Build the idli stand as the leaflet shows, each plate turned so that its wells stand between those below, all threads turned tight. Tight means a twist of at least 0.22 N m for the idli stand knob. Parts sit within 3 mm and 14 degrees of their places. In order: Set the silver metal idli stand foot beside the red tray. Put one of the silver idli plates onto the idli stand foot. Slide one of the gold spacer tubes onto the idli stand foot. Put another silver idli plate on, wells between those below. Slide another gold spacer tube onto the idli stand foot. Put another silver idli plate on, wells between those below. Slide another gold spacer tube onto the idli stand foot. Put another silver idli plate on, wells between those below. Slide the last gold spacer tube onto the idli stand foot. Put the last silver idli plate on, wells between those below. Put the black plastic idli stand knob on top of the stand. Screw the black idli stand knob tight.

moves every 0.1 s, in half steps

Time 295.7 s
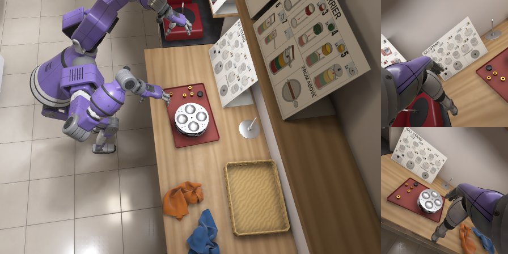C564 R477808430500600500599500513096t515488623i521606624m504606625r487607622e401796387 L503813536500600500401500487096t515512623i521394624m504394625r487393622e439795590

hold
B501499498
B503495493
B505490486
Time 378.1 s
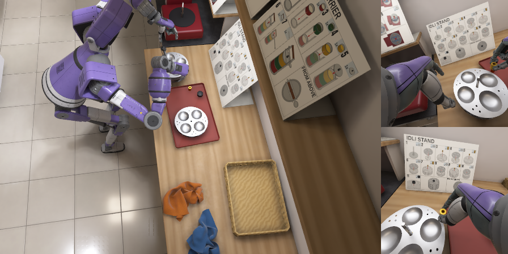C564 R509855511504590543600500490006t515531624i516559625m506544569r490541561e475851428 L490843553508596474404500473052t515499624i515408625m506456574r490460566e427815624

R462448557502462501500
R464458556502464501500
R464468556500466500500
R473484545500472500500
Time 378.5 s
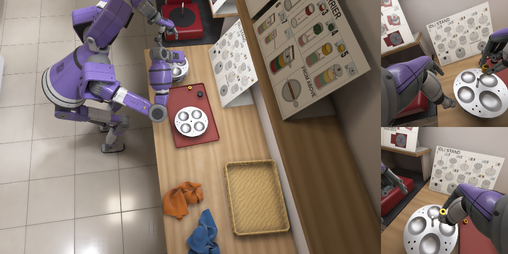C564 R500846523492590543598500518006t515531624i516559625m506544569r490541561e480847437 L490843553508596474404500473052t515499624i515408625m506456574r490460566e427815624

R481496531500480500500
R489500517502490501500
hold
hold
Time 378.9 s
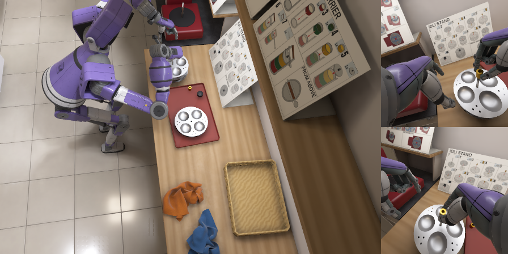C564 R497845528488590542596500527006t515531624i516559625m506544569r490541561e481847440 L490843553508596474404500473052t515499624i515408625m506456574r490460566e427815624

hold
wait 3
R502508501
R502514501
R502514501500500497500
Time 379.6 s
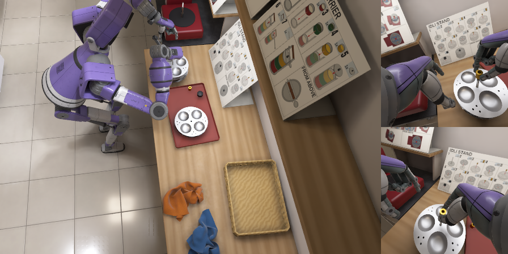C564 R498847528488590542596500527006t515531624i516559625m506544569r490541561e481848440 L490843553508596474404500473052t515499624i515408625m506456574r490460566e427815624

R500512500
R500508500
hold
hold
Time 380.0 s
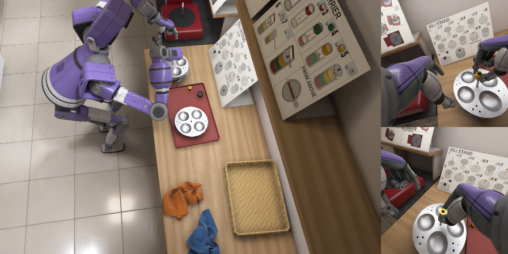C564 R498849528489590542596499527006t515531624i516559625m506544569r490541561e480849439 L490843553508596474404500473052t515499624i515408625m506456574r490460566e427815624

hold
hold
R501514498
R501532498e490512487
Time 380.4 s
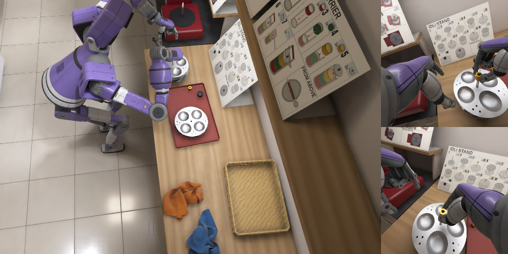C564 R498851528489590542596499527006t515531624i516559625m506544569r490541561e480850439 L490843553508596474404500473052t515499624i515408625m506456574r490460566e427815624

R500548500t500506499i500496500r500500499
R499554502
R500546500
R500536500
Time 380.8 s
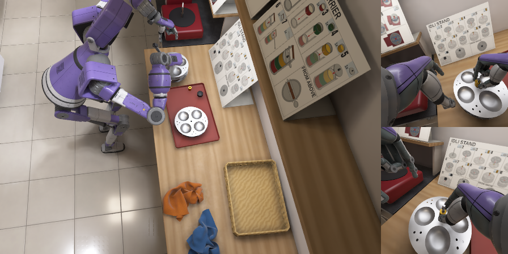C564 R498861528489590542596499527005t515531625i515559626m506544568r490541560e476856435 L490843553508596474404500473052t515499624i515408625m506456574r490460566e427815624

R500524500
R500518500t501504499i501497499
R500510500t500501500i500499500
R500504500t500499500i500501500
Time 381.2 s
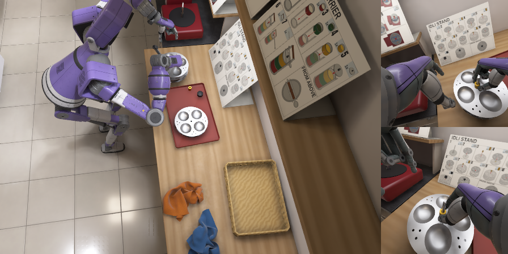C564 R498864528489590542596499527006t515530625i516560627m506544568r490541560e475858434 L490843553508596474404500473052t515499624i515408625m506456574r490460566e427815624

Rt500499500
Rt500498500i500502500
Rt500497500i500503500
Rt500495500i499507500m500500501r500500501
Ri499508499m500500502r500499503
